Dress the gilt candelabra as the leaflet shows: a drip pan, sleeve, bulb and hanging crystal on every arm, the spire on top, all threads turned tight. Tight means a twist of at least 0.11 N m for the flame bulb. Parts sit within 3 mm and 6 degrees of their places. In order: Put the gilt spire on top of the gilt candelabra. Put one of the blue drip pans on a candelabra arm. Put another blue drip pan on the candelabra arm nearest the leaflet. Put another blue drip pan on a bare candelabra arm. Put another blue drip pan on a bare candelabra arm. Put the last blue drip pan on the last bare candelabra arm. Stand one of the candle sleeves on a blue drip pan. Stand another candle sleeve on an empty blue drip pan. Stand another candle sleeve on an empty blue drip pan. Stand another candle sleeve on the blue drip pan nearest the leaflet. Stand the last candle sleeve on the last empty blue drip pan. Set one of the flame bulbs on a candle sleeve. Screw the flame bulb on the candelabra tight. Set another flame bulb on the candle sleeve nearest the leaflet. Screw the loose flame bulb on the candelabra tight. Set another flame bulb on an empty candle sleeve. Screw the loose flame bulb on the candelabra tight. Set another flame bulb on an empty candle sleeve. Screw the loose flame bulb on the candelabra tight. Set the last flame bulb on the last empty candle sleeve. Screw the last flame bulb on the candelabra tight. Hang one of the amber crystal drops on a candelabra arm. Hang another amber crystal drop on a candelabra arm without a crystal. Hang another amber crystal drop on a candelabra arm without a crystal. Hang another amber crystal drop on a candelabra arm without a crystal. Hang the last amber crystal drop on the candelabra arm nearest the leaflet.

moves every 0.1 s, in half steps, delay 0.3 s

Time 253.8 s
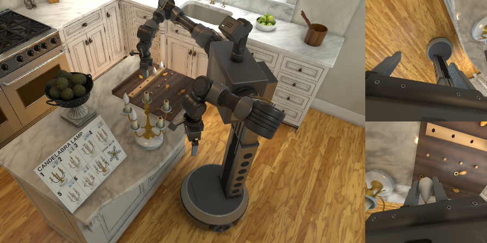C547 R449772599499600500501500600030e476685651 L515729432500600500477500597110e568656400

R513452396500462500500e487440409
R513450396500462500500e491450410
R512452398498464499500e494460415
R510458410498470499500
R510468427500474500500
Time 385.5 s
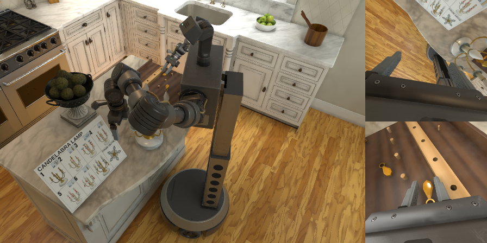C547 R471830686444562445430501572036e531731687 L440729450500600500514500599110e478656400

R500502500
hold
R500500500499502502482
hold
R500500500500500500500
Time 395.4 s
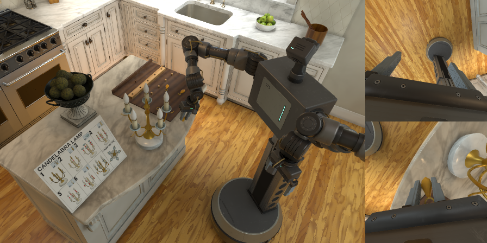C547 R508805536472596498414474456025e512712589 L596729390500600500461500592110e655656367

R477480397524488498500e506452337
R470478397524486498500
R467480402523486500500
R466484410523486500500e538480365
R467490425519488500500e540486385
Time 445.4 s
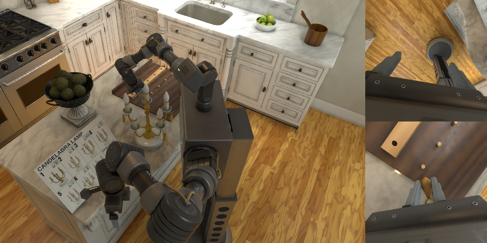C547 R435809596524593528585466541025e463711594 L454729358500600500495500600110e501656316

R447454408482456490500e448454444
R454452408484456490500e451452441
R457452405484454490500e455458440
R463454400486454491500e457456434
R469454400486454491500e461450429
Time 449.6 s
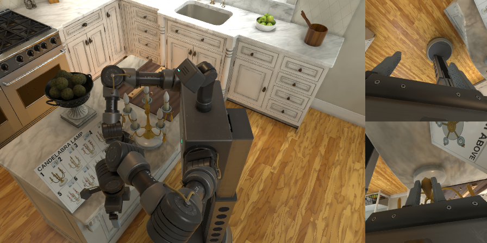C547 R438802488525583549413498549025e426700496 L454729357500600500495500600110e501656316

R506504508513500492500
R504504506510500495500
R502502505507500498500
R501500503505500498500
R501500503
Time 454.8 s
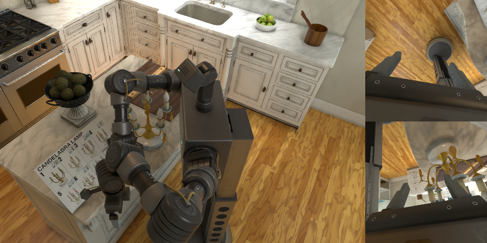C547 R455777468533571562413498549081e440683471 L454729357500600500495500600110e501656316

hold
hold
hold
hold
hold
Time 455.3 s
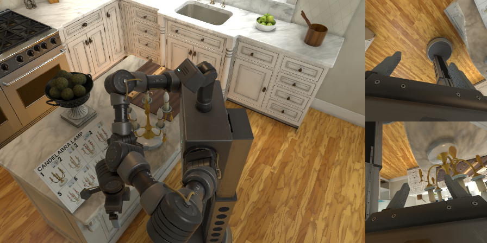C547 R455777468533571562413498549081e440683471 L454729357500600500495500600110e501656316

done
